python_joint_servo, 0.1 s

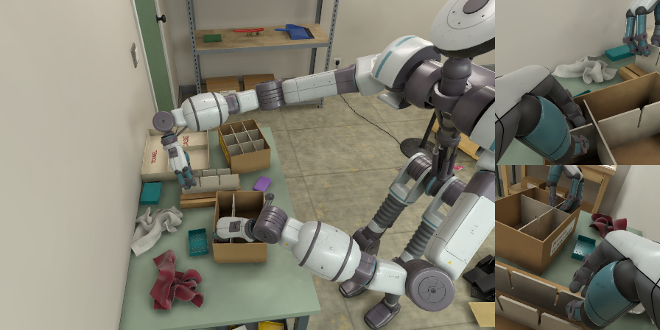R joints 76 46 -46 46 103 -91 -69, 757 -488 109, -25 15 -96, 41 91 3, 13, tips 22 41 153, 30 74 155, 5 75 155. L joints 65 15 -54 87 49 -58 27, 742 -179 102, -15 -37 -92, -85 52 -7, 13, tips 22 -41 153, 30 -75 155, 5 -75 155. Torso joints 508. Base. Camera 1051 493 1084, -36 -65 -67, -87 50 -1
right.servo_j([1.331, 0.810, -0.810, 0.803, 1.805, -1.590, -1.210])
right.gripper.move(0.013)
right.move_thumb(0.022, 0.041, 0.153)
right.move_index(0.030, 0.074, 0.155)
right.move_middle(0.005, 0.075, 0.155)
left.servo_j([1.142, 0.261, -0.946, 1.516, 0.863, -1.013, 0.478])
left.gripper.move(0.013)
left.move_thumb(0.022, -0.041, 0.153)
left.move_index(0.030, -0.075, 0.155)
left.move_middle(0.005, -0.075, 0.155)
torso.move(0.508)
base.move(0.000, 0.000, 0.000)

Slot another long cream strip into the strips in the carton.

right.gripper.move(0.012)
right.move_thumb(0.022, 0.042, 0.153)
right.move_index(0.030, 0.072, 0.154)
right.move_middle(0.005, 0.073, 0.155)
left.gripper.move(0.010)
left.move_thumb(0.022, -0.044, 0.153)
left.move_index(0.030, -0.073, 0.155)
left.move_middle(0.006, -0.072, 0.155)
